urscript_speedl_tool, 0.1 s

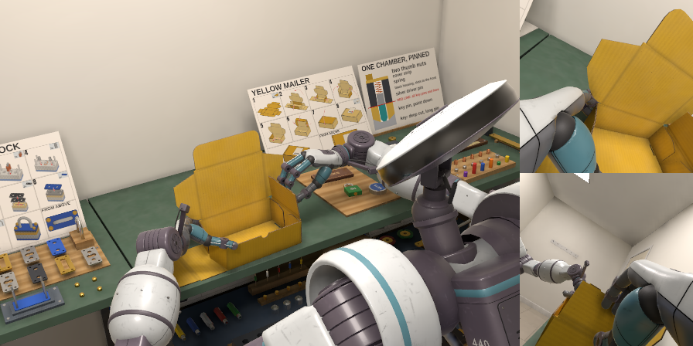R 49 849 1565, -66 64 -39, -56 -76 -32, 40, tips 21 28 153, 30 88 154, 5 88 154. L -160 908 1441, 77 47 42, 55 -16 -82, 119, tips 24 34 139, 30 -149 139, 6 -149 140. Base. Camera 1849, -2 45 89, 100 5 0

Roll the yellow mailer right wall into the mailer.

speedl(in_tool([-0.001, 0.014, 0.079, 0.00, 0.00, 0.00]), a=5) # right
rq_move(168) # right
set_thumb([0.000, 0.000, 0.000]) # right
set_index([0.000, 0.000, 0.000]) # right
set_middle([0.000, 0.000, 0.000]) # right
speedl(in_tool([0.000, 0.000, 0.000, 0.00, 0.00, 0.00]), a=5) # left
rq_move(0) # left
set_thumb([0.000, 0.000, 0.000]) # left
set_index([0.000, 0.000, 0.000]) # left
set_middle([0.000, 0.000, 0.000]) # left
set_base([0.000, 0.000, 0.00])
